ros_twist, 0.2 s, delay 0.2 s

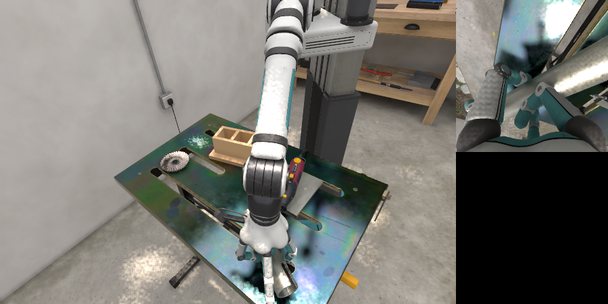R 312 704 31, 5 9 -99, -96 -26 -7, 47, tips 0 -15 138, -22 7 86, 17 35 147, -17 36 147, -114 -38 127. Camera 346 973 598, 3 -76 -65, -99 6 -11

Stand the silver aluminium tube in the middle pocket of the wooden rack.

twist: {linear: {x: 0.111, y: -0.171, z: 0.022}, angular: {x: -0.05, y: 0.10, z: 0.00}}
gripper: {position: 0.032}
thumb: {thumb_x: 0.000, thumb_y: 0.000, thumb_z: 0.000}
index: {index_x: -0.001, index_y: 0.007, index_z: 0.002}
middle: {middle_x: 0.000, middle_y: 0.000, middle_z: 0.000}
ring: {ring_x: 0.000, ring_y: 0.000, ring_z: 0.000}
little: {little_x: 0.000, little_y: 0.000, little_z: 0.000}
